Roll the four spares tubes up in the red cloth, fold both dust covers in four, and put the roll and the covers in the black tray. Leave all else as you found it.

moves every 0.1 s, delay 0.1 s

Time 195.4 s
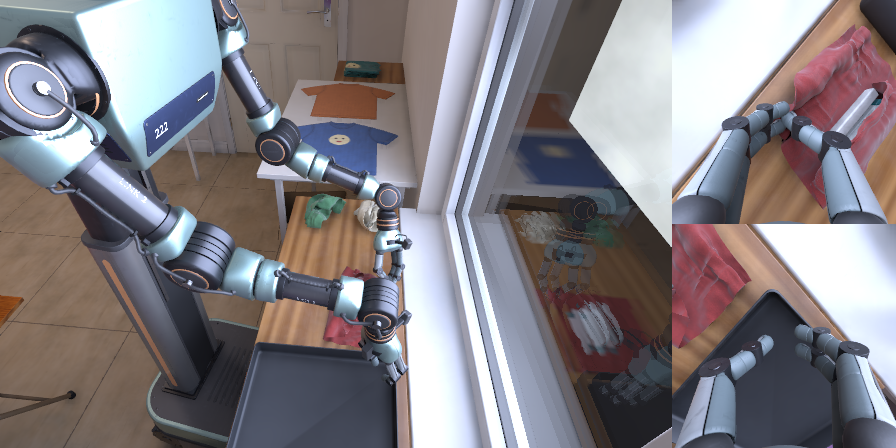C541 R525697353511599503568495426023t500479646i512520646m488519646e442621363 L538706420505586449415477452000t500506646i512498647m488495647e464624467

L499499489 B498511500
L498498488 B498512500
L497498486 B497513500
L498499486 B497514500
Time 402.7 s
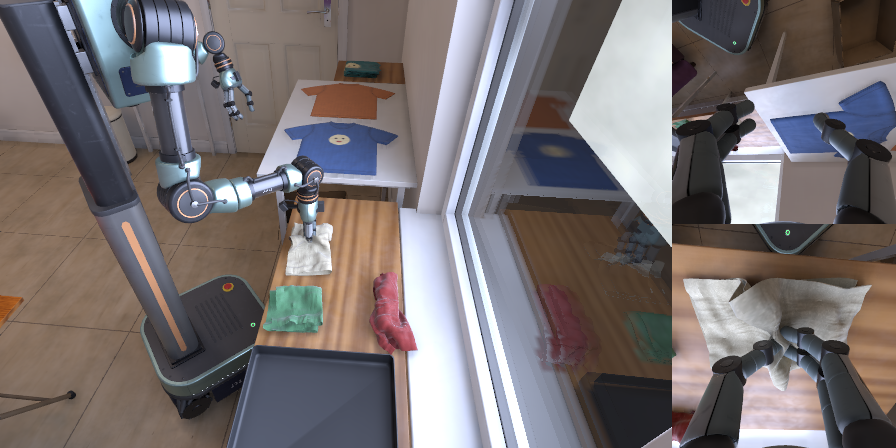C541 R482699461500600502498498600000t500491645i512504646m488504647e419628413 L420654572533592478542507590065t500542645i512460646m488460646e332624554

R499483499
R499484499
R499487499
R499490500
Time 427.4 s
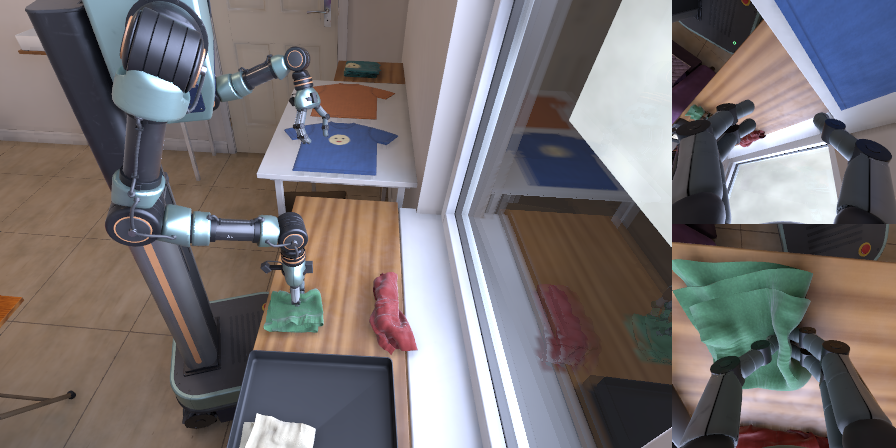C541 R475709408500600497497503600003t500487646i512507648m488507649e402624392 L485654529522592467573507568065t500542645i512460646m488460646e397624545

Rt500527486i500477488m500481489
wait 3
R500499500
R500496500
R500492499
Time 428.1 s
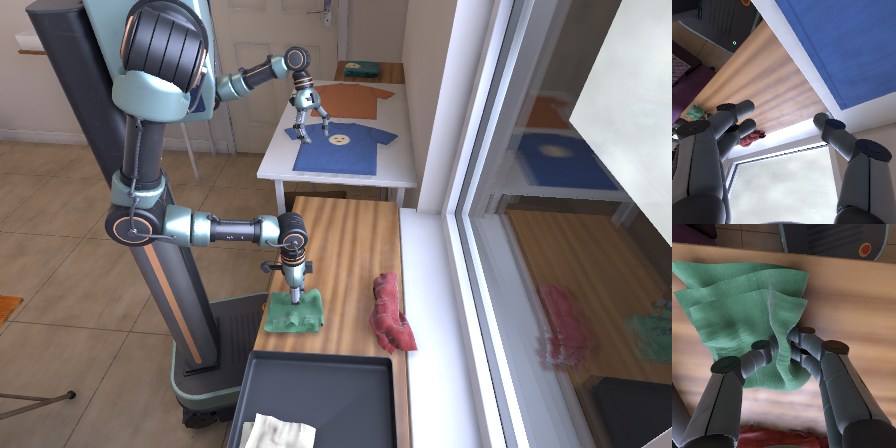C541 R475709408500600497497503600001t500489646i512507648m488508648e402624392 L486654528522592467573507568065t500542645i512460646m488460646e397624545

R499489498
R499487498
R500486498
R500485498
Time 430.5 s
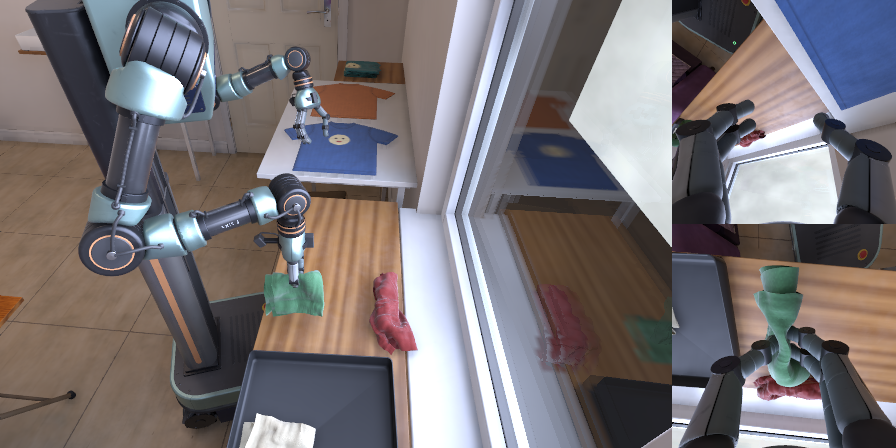C541 R477676396500600495497505600001t500489646i512507648m488508648e404618368 L486654528522592467573507568065t500542645i512460646m488460646e397624545

hold
hold
hold
hold
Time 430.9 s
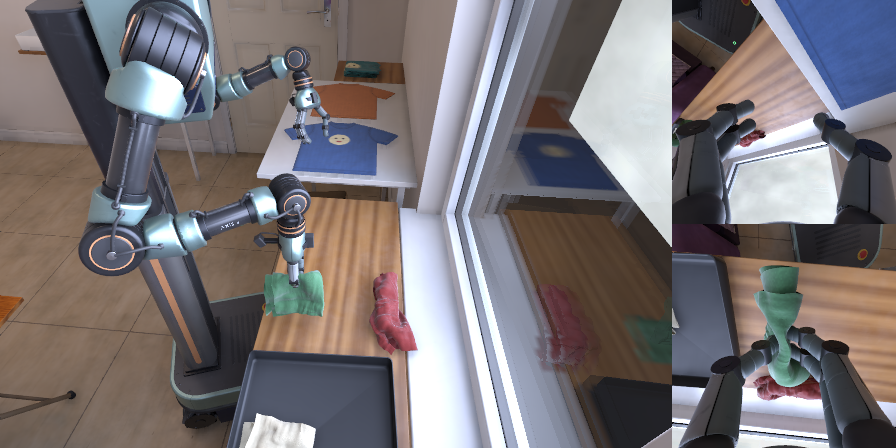C541 R477676396500600495497505600001t500489646i512507648m488508648e404618368 L486654528522592467573507568065t500542645i512460646m488460646e397624545

hold
hold
hold
hold
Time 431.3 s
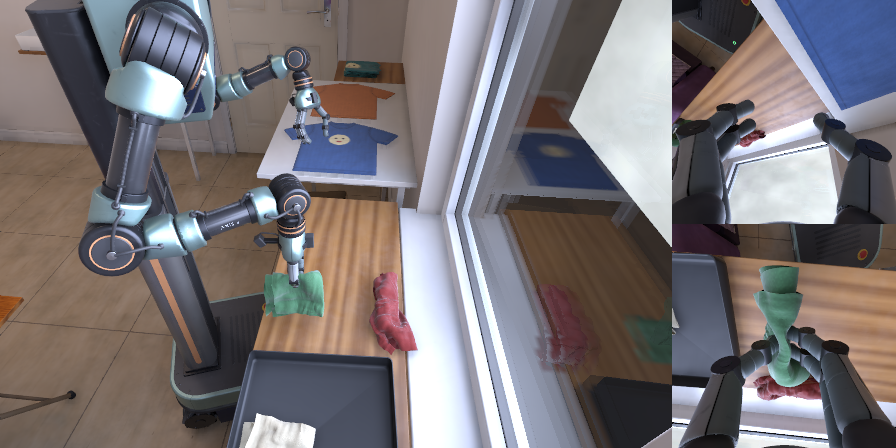C541 R477676396500600495497505600001t500489646i512507648m488508648e404618368 L486654528522592467573507568065t500542645i512460646m488460646e397624545

R500498492498500501500
R501497483497501501500
R502497473495501502500
R502498466493502503500
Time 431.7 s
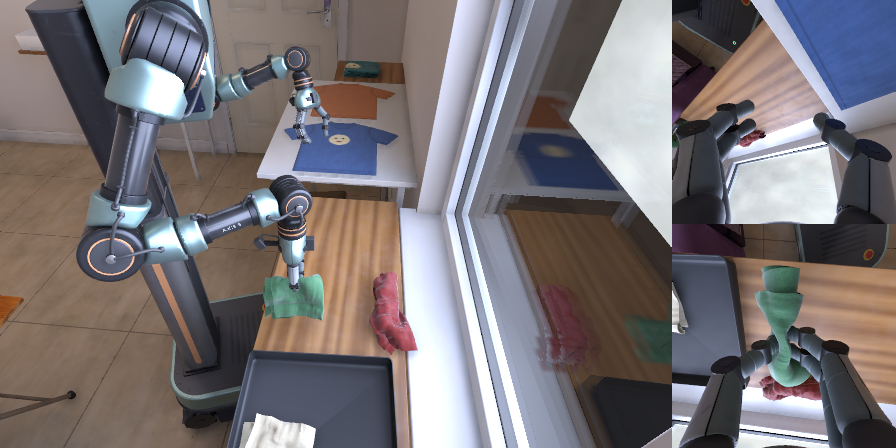C541 R477675390498599490498510599001t500489646i512507648m488508648e408614359 L486654529522592467573507568065t500542645i512460646m488460646e397624545

R502498465493502503500
R502498466493502502500
R500498467493501501500
R498498467493501501500
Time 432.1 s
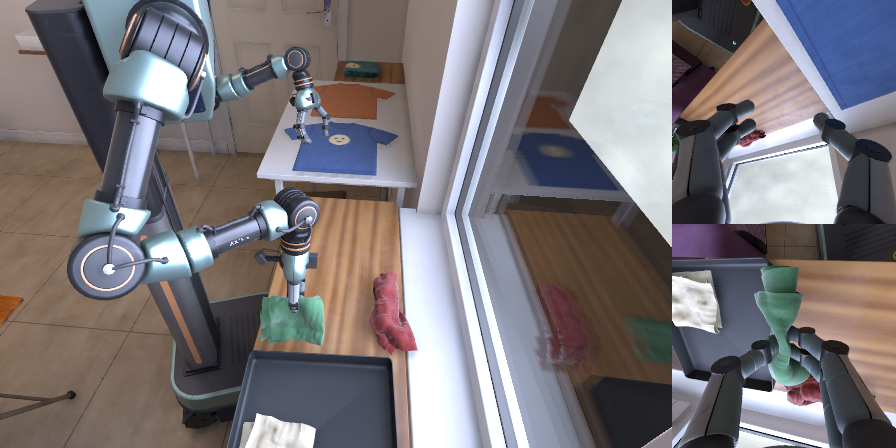C541 R477674373494597479500521598001t500489646i512506648m488508648e416604342 L486654528522592467573507568065t500542645i512460646m488460646e397624545

R498499467493502501500
R497500467492502500500
R497501467492502499500
R496502466492502499500
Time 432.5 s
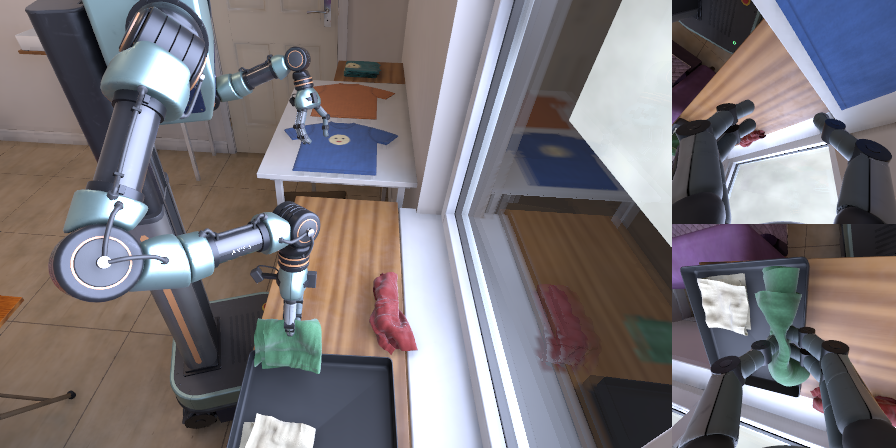C541 R476675359493595469502531595001t500489646i512506648m488508648e423591331 L486654528522592467573507568065t500542645i512460646m488460646e397624545

R496503469493502500500
R496503471493502500500
R496503475495501500500
R497504479
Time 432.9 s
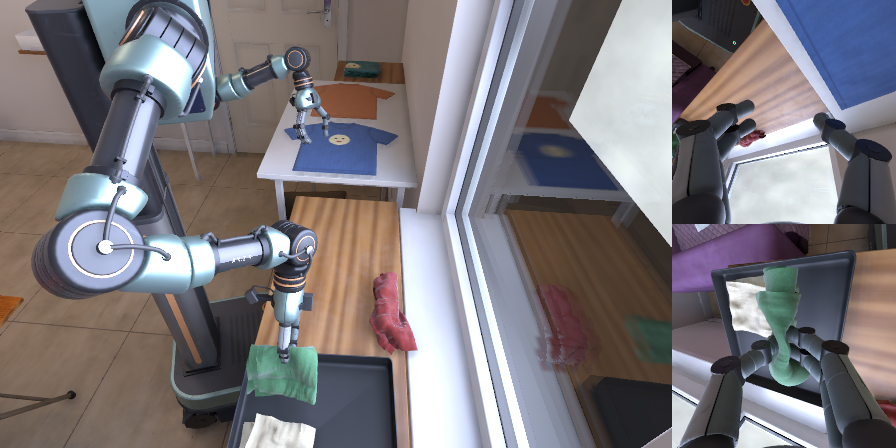C541 R475676346492591460505540592001t500489646i512506648m488508647e428581326 L486654528522592467573507568065t500542645i512460646m488460646e397624545

R497505482499500500500
R497506484
R497508487
R497508490
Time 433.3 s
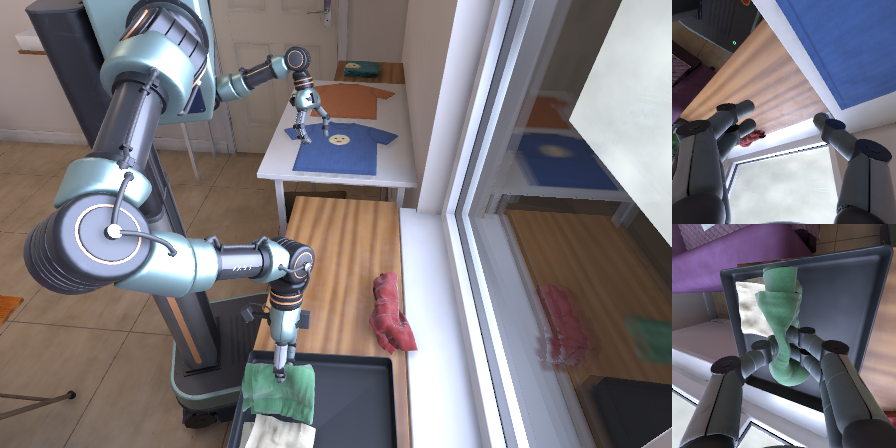C541 R474680339492591460505541591001t500489646i512506648m488508647e431576323 L486654528522592467573507568065t500542645i512460646m488460646e397624545

R497507493
R498505496
R499503498
hold
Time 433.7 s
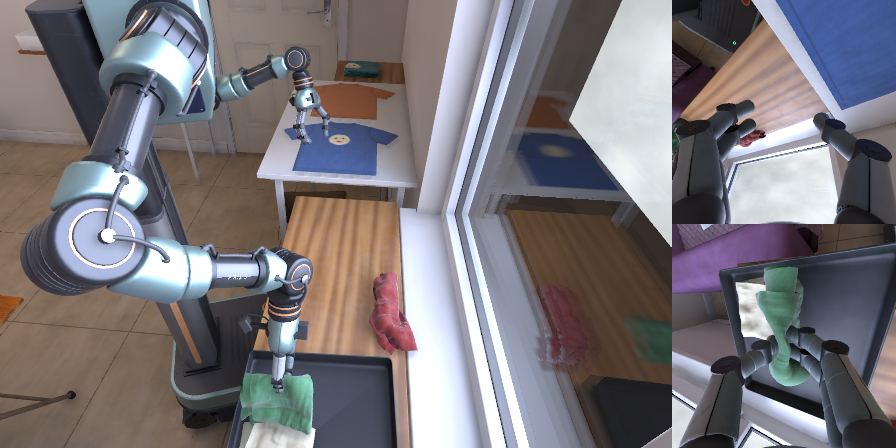C541 R473682337491591460505541591001t500489646i512506648m488508647e429578324 L486654528522592467573507568065t500542645i512460646m488460646e397624545

hold
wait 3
R499498501
hold
hold
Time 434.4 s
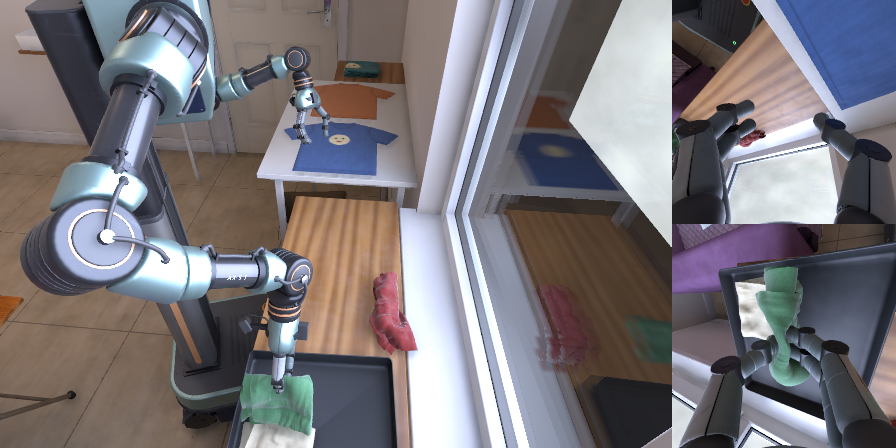C541 R473682337492591460505541591001t500489646i512506648m488508647e429578324 L486654528522592467573507568065t500542645i512460646m488460646e397624545

hold
R499497497500501501500
R499496494500501503500
R499497490500501504500
R499498487501501504500
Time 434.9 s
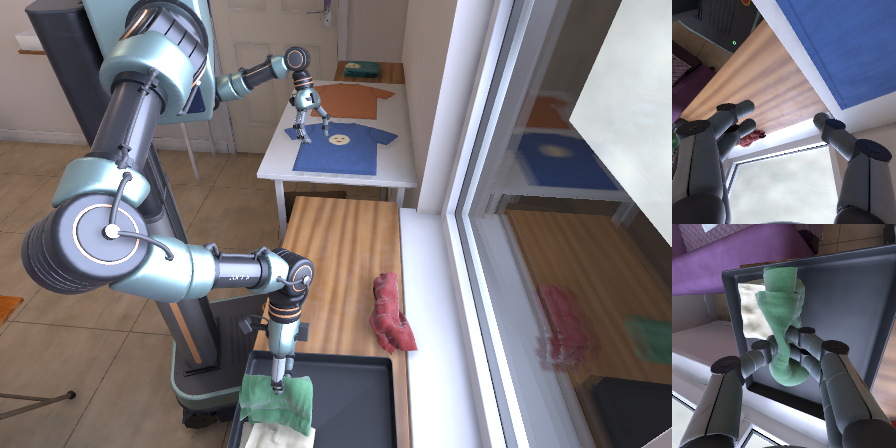C541 R473681335489591460504541591001t500489646i512506648m488508647e433574323 L486654528522592467573507568065t500542645i512460646m488460646e397624545

R499500486501501504500
R499503487502501503500
R499506493504500501500
R499506499506500500500
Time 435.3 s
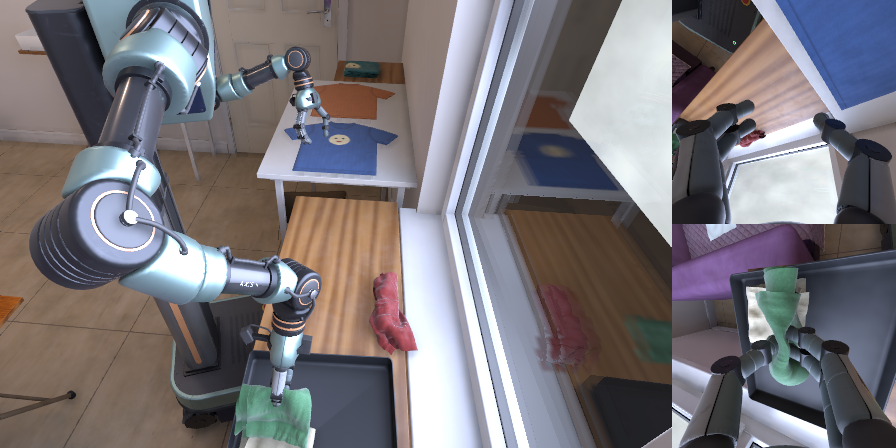C541 R473682329484591463504538592001t500489646i512506648m488508647e438570322 L486654528522592467573507568065t500542645i512460646m488460646e397624545

R499506507508501500500
R500505513510501499500
R500504515509501499500
R500504514508500498500
